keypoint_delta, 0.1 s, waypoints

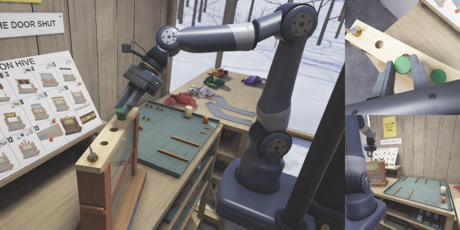R -112 277 595, -50 78 -38, -61 0 80, 26. Base. Camera 639, 4 43 90, 100 -9 0

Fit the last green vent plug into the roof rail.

R470501455503499502529499456 B500501500
